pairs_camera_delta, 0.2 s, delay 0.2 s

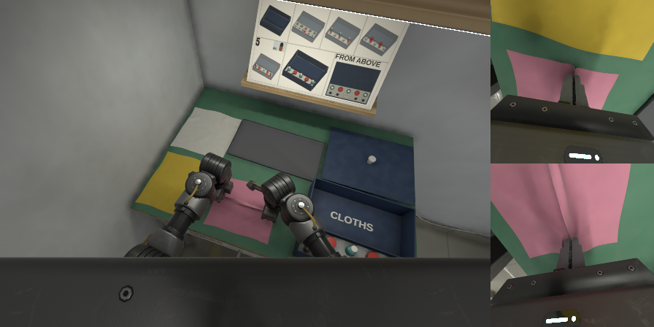R 90 175 818, 0 50 86, 34 -81 47, 2. L -87 117 852, 0 50 86, 34 -81 47, 2. Base. Head 0 60. Camera 818, 0 -50 -87

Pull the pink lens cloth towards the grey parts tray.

R: position x=+1 y=-11 z=-18 rotation rx=+1.7 ry=-0.7 rz=+0.4 grip=-2 | L: position x=+0 y=-12 z=-18 rotation rx=+1.3 ry=+0.5 rz=-0.3 grip=+3 | base forward=+0 left=+0 turn_left=+0.0 | head pan=+0.1 tilt=+0.0
